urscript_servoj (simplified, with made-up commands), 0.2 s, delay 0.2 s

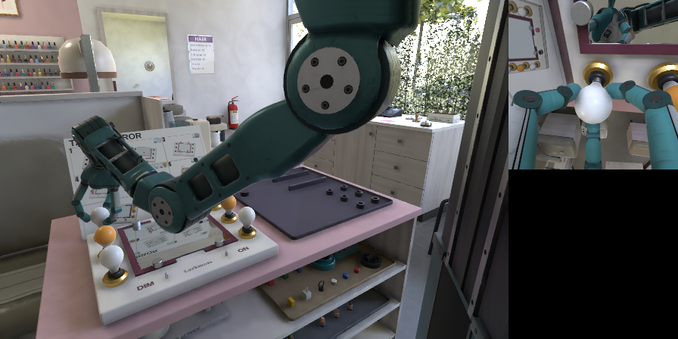R joints 13 47 73 -25 -86 -124, 664 -159 94, 24 10 -97, -34 94 1, 36, tips 0 -25 152, 23 13 152, -24 14 152. Torso joints 647. Base. Camera 64 347 427, 32 -90 -30, -95 -32 -2
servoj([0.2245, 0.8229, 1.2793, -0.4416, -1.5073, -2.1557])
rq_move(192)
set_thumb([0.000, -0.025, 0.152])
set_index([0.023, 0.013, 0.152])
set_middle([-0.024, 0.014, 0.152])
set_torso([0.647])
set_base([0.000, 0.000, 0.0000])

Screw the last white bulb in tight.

servoj([0.1253, 0.9913, 0.9206, -0.7642, -1.8264, -1.4034])
rq_move(218)
set_thumb([0.000, -0.012, 0.148])
set_index([0.008, 0.004, 0.145])
set_middle([-0.011, 0.006, 0.146])
set_base([0.000, 0.000, -0.0002])
